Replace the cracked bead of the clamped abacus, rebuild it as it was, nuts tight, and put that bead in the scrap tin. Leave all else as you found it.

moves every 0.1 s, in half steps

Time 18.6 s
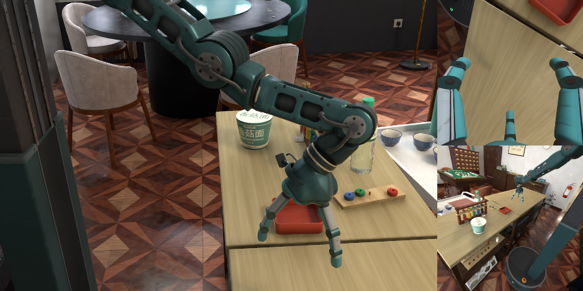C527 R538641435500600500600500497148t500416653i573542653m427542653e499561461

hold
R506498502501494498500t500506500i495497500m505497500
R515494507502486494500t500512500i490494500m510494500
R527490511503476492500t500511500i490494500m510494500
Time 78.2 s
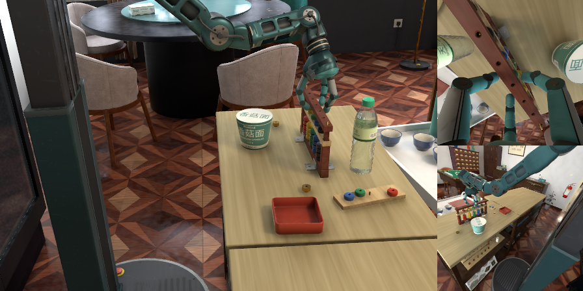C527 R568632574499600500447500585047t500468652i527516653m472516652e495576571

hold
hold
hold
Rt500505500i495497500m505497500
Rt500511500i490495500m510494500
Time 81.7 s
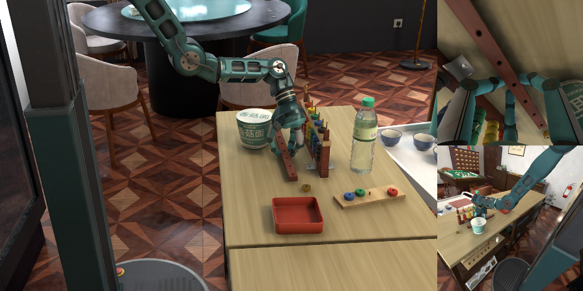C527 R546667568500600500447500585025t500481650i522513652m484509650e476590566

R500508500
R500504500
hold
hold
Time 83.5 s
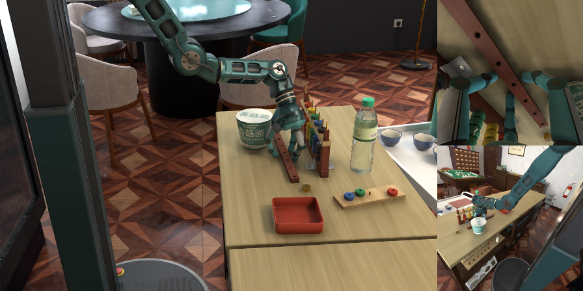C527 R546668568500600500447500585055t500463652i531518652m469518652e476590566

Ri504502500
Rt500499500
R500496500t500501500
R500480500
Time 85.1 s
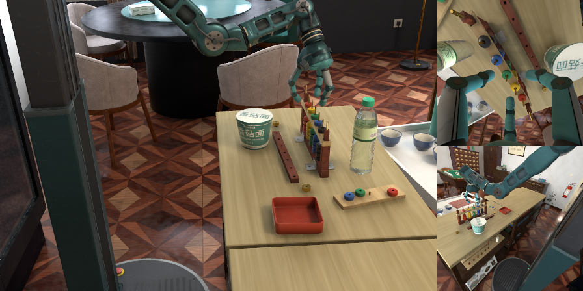C527 R565626573499600500447500585063t500460653i535520652m466520652e493578571

R516542504
R500548500
R497548500
R497548500
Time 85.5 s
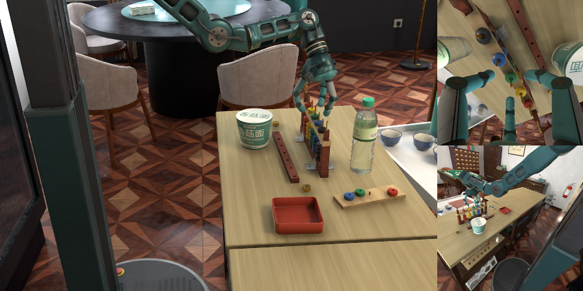C527 R567635574499600500447500585063t500460653i535520652m466520652e494576571

R499546499
R497538500
R494526500
R494512500
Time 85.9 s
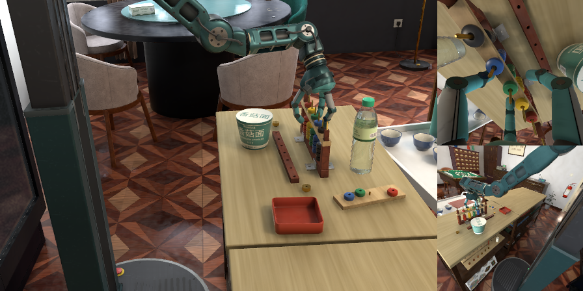C527 R566643574499600500447499585063t500460653i535520652m466520652e494577571

hold
hold
hold
hold
Ri489493500
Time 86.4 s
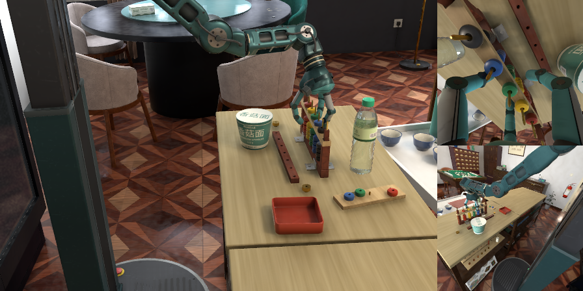C527 R566643574500600500447500585063t500460653i535520652m465520652e494577571

Ri489494503
Ri487493502
Ri485492499
Ri483490496
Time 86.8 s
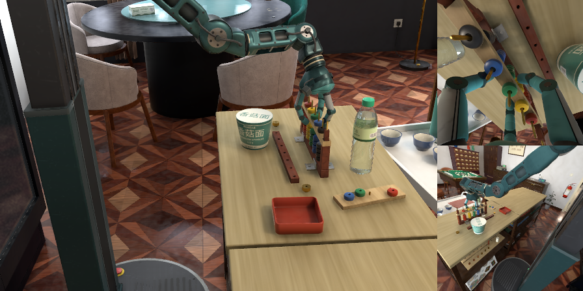C527 R566643574500600500447500585050t500460653i518510654m465520652e494577571

Ri483490495
Ri483490494
R500500500i482490492
Rt500501500
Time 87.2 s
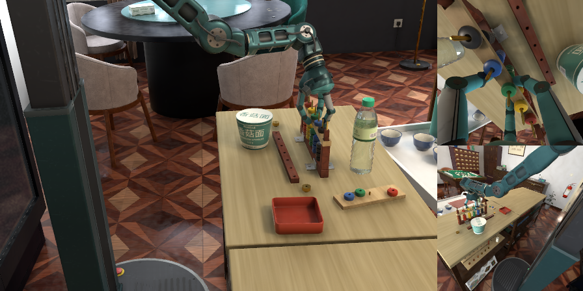C527 R566643574500600500447500585047t500459653i512507654m465520653e494577571

Rt500502500m502499500
hold
hold
R499494501496500499500
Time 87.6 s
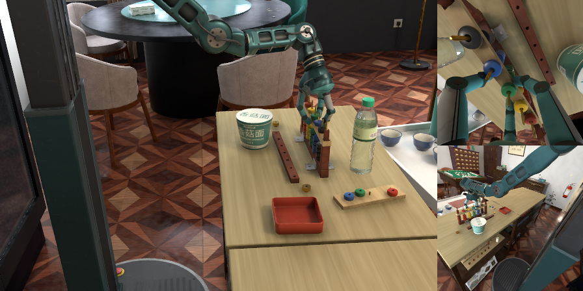C527 R566643574500600500447500585047t500459653i512507654m465520653e494577571

R499486501493500499500
R500478503494500500500
R500470503
R500464500
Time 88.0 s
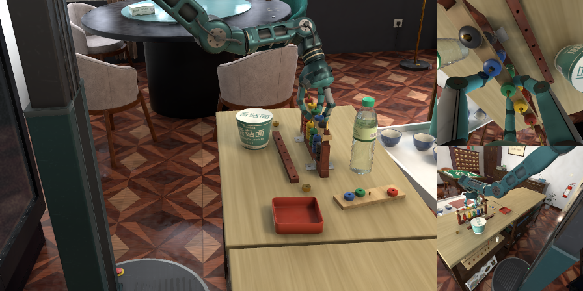C527 R566638574500600497447503585047t500459653i512507654m465520653e493577572

R500462500
R499462499503500500500
R499466499506500500500
R500466497506500503500
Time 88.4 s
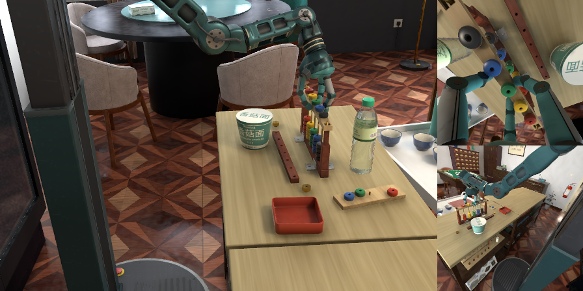C527 R566631574500600499447500585047t500459653i512507654m465520653e493578571

R501468499503500506500
R501478499
R500492500
hold
hold
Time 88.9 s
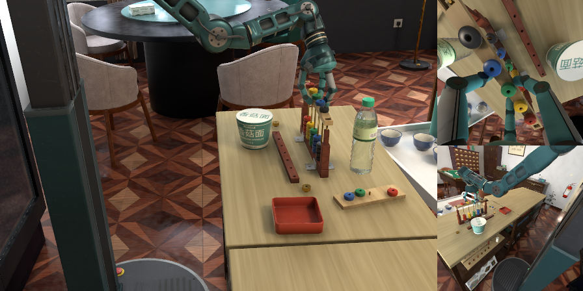C527 R566627574498600500447499585047t500459653i512507654m465520653e494577571

R500492500499500501500
R500482500496500501500
R500474500
R499470501
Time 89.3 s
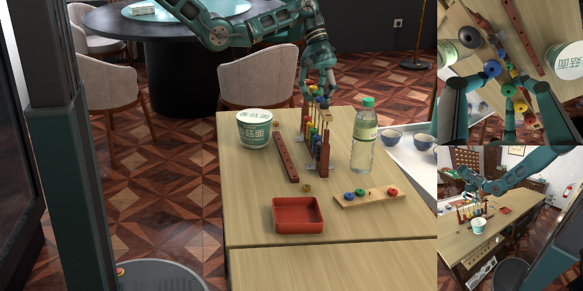C527 R566625574497600498447500585047t500459653i512507654m465520653e495576572

R490464499
R480462494
R460488489
R445522485
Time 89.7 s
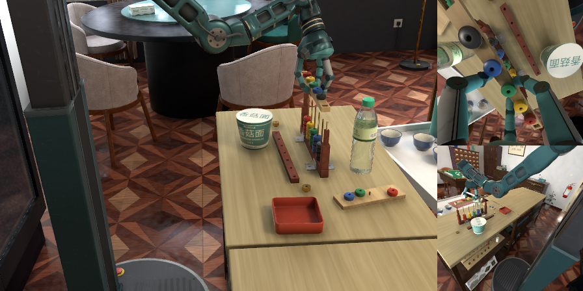C527 R562619573498600498447500585047t500459653i512507654m465520653e492578571

R441548486
R448560487
R455568489500498500500
R459572490
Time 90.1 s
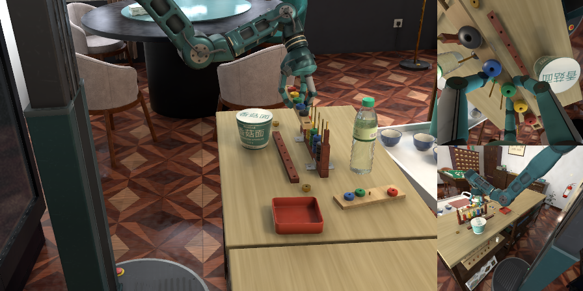C527 R550630570497600498446500584047t500459653i512507654m465520653e481587568

R466574492
R470576493
R477578494
R484578496
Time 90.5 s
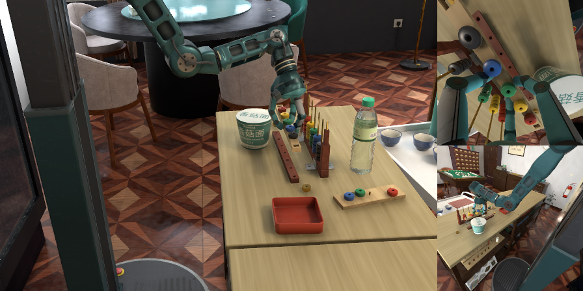C527 R544646568497600498446500584047t500459653i512507654m465520653e473592566

R492572497
R496562499
R500544500
R500528500
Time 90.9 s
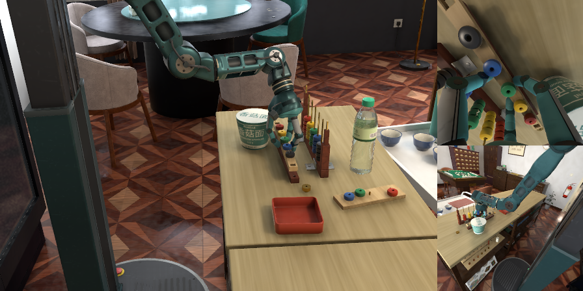C527 R543660568497600498446500584047t500459653i512507654m465520653e472592566

R500518500
R500514500
R500512500
R500510500
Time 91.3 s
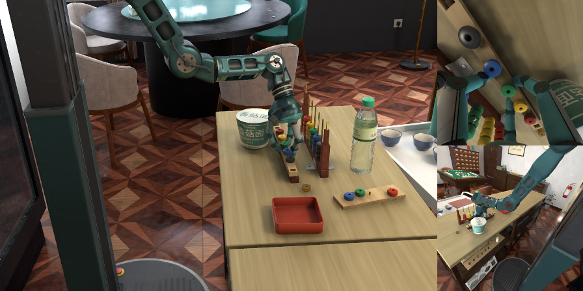C527 R543663568497600498446500584047t500459653i512507654m465520653e473592566

hold
hold
hold
Rt500488500i513507500m492505500
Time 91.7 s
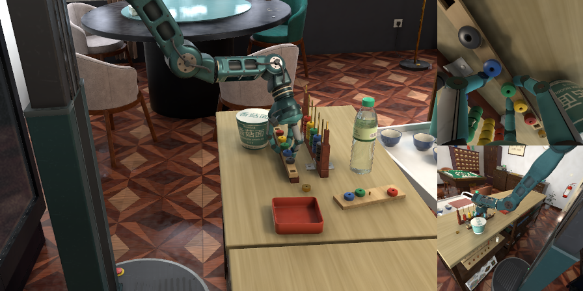C527 R543664568497600498446500584048t500459653i513507654m464521653e473592566

Rt500481499i511506499m487507500
Rt500477497i511506498m485509499
Rt500496499i508505499m496502499
Rt500508501i503502500m503498500
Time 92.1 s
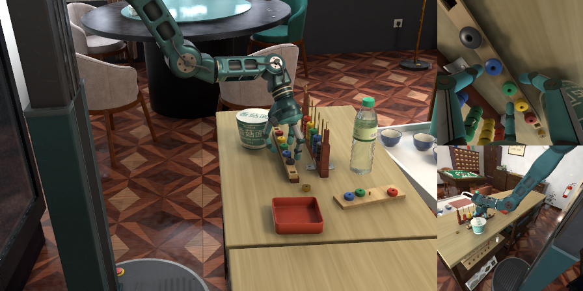C527 R543664568497600498446500584078t500440652i525514652m453527652e473592566

Rt500513501i500500501m506496500
Ri499499500
Rt500504500
hold
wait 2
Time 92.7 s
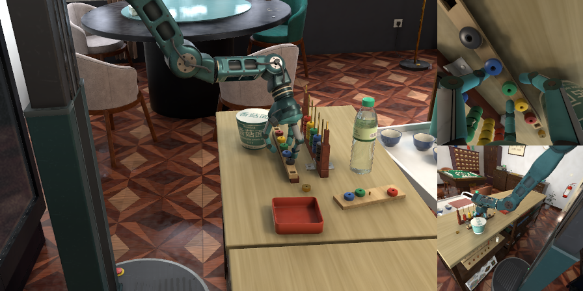C527 R543664568497600498446500584067t500452653i524514652m458525652e473592566

R500484500
R500468500
R500460500
R500464500
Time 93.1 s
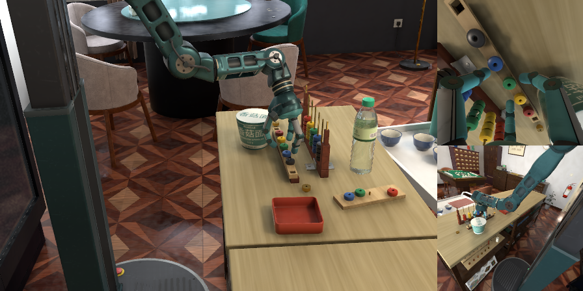C527 R543658568498600498446500584066t500452653i524514652m458524652e472592566

R500478500
hold
hold
hold
R504476501t500506500i497498500m505497500
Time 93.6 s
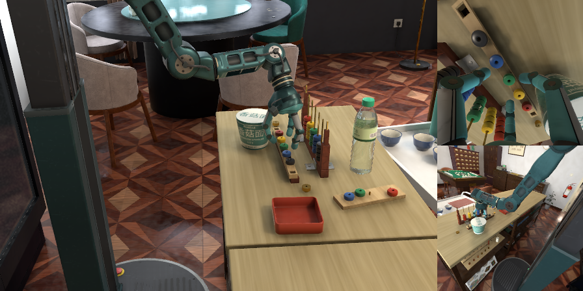C527 R543656568497600498446500584066t500452653i524514652m458524652e472592566

R511450503t500511500m510494500
R523424506501500499500t500512500m510494500
R533410507t500512500m510494500
R541404510501500499500t500512500m510494500
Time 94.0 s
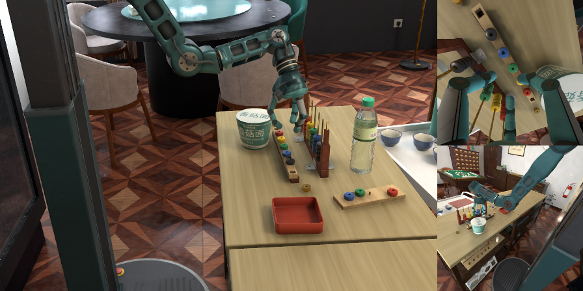C527 R547642569498600499446500584047t500465653i521512652m468518652e475590566

R550408513t500511500m510494500
R564424515501500499500t500506500m504497500
R574446517t500504500m505497500
R567478515t500503499i496498499m503498499
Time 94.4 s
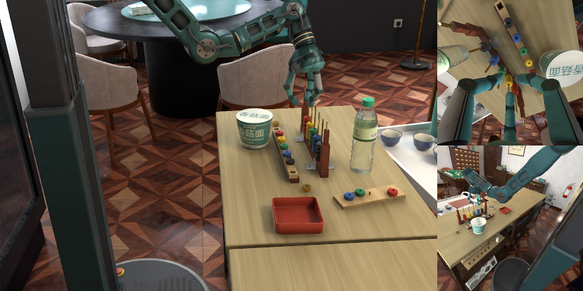C527 R560626572499600500446500584034t500475653i521512652m477514653e488582570

R550502513501502499500t500507497i491495496m509495496
R524510507t500499500i501500500m501499500
R508504503t500498501
hold
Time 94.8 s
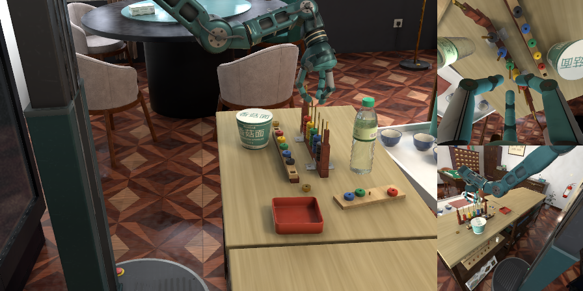C527 R566626574500600500447500585028t500477652i519511652m480511652e494577571

hold
R500516500
R500530500
R500538500
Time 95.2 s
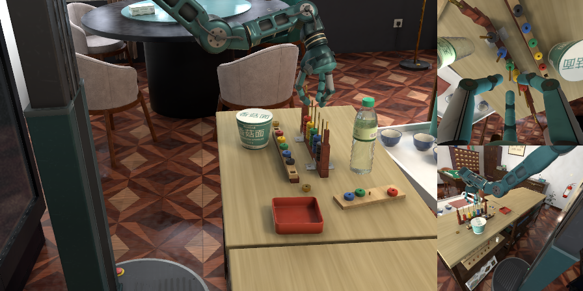C527 R566629574500600500447500585030t500477652i520512652m480512652e494577571

R500540500
R500548500
R499558499
R500562500
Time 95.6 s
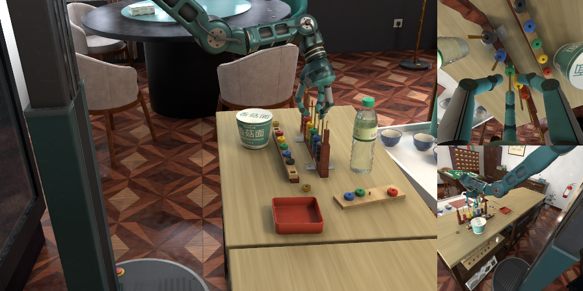C527 R566639574500600500447499585030t500477652i521512652m480512652e494577571

R500560500
R500552500
R500544500
R500526500
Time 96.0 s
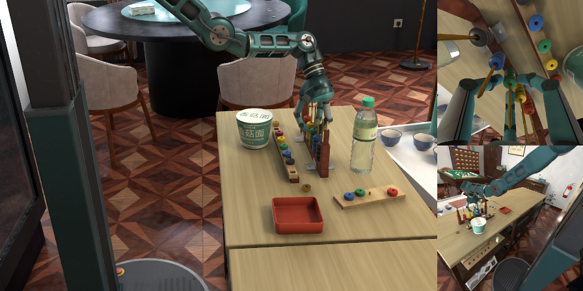C527 R566651574500600500447499585030t500477652i521512652m480512652e496575572

hold
hold
hold
Rt500505500i496498500m504498500
hold
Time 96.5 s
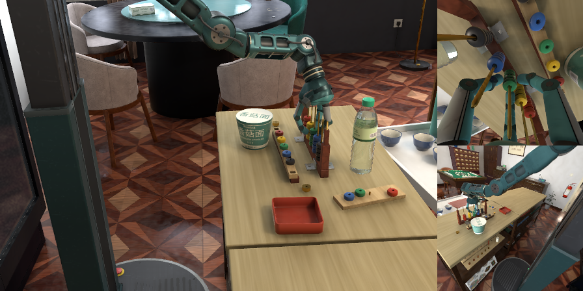C527 R566652574500600500447500585029t500478652i520512652m480511652e496575572

Rt500505500i496498500m504498500
Ri496498500m504498500
Rt500502499i498499499m503499499
Rt500505498i494496497m507496497
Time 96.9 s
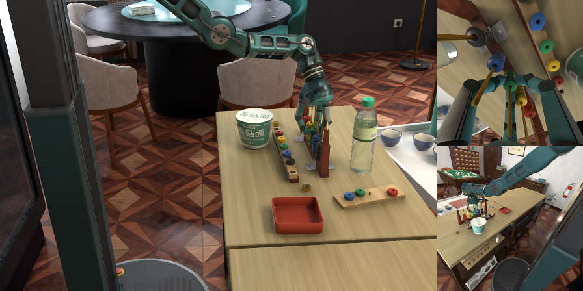C527 R566652574500600500447500585022t500481653i517510653m483510653e496575572

Rt500506497i493496496m507496496
hold
hold
hold
R500480500i495497498
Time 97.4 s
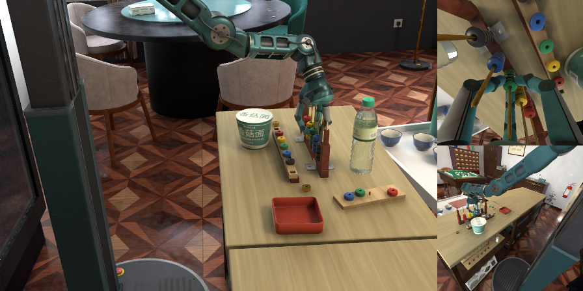C527 R566652574500600500447500585021t500482652i517510652m483510652e496575572

R500458500
R500442500
R500438500
R500436500
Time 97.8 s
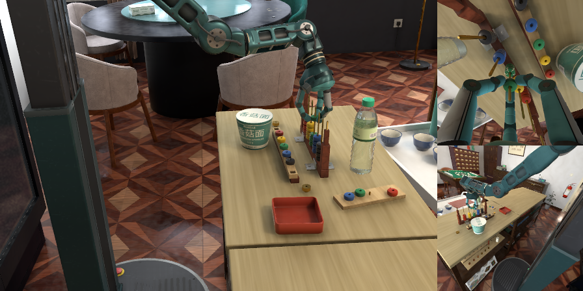C527 R566640574500600500447500585021t500482652i517510652m483510652e493577571

R500434500
R501434501
R501440504
R499454527
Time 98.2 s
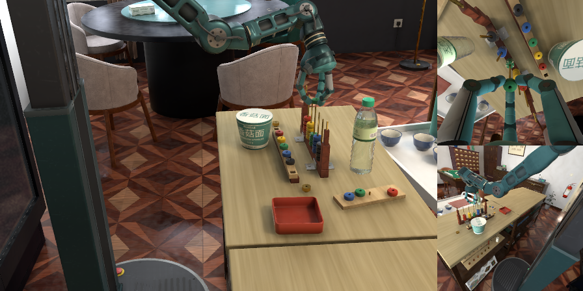C527 R566627575500600500447500585021t500482652i517510652m483510652e494577571

R497474551
R497496557
R499510547
R499512527
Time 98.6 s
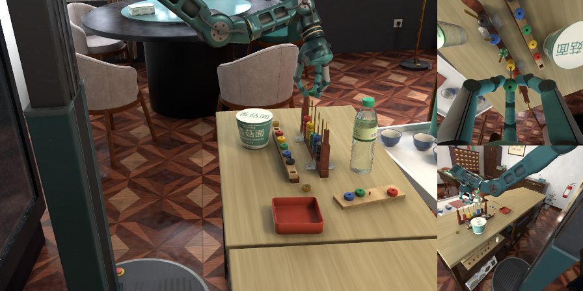C527 R566626585500600500447500585021t500482652i517510652m483510652e495574576

hold
R501500499500500500500
hold
hold
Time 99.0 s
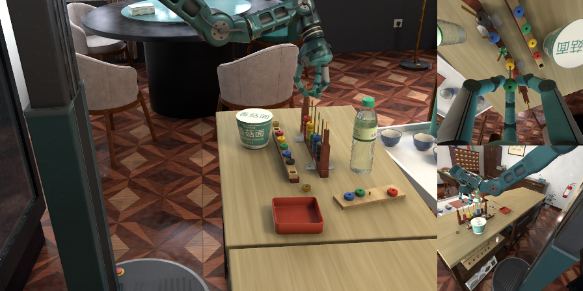C527 R566626585500600500447500585021t500482652i517510652m483510652e495574577

hold
R500510500
R499520499
R497524497
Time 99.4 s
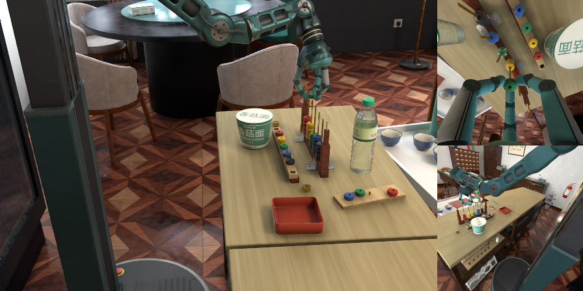C527 R566629585500600500447500585021t500482652i517510652m483510652e495574577

R499522499
R500530500
R500540500
R500554500
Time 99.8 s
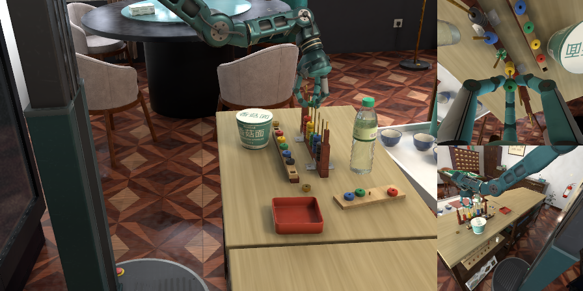C527 R566636585500600500447500585021t500482652i517510652m483510652e495574577

R500564500
R500562500
R500550500
R500528500
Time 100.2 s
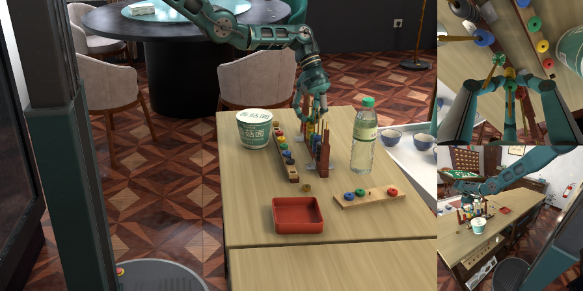C527 R566648585499600500447500585021t500482652i517510652m483510652e497572578

hold
hold
Ri494496497
R500500500t500503499i495497498m505497498
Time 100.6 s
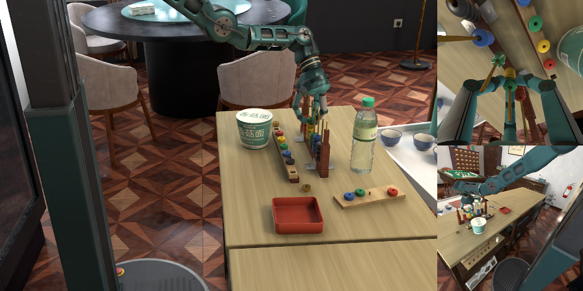C527 R566648585500600500447500585021t500482652i517510652m483510652e497572578

Rt500501499i498499499m502499499
Rt500499500i501500500m499500500
Rt500499500i501501500m499501500
Rt500498500i502501500m498501500
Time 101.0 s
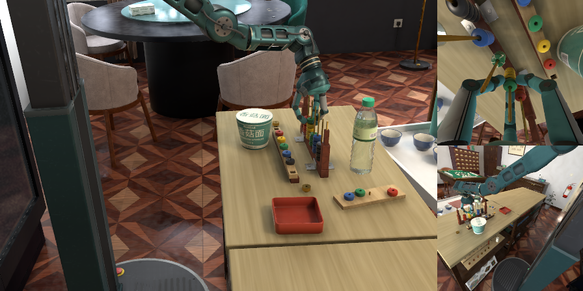C527 R566648585500600500447500585025t500480652i518510652m482511652e497572578

Rt500498500i502501500m498501500
Rt500498500i502501500
Rt500498500
R500496500
R500480500t500499500
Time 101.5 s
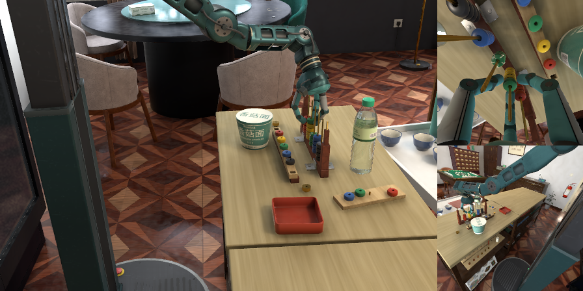C527 R566648585500600500447500585029t500477652i520512652m480511652e497572578

R500460500
R500436500
R499422499m499500500
R500420500
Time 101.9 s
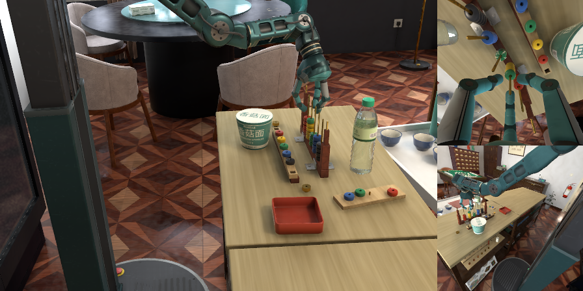C527 R566636585500600500447500585030t500477652i520512652m480512652e495574577

R499430496
R501448479
R501472459
R503496446
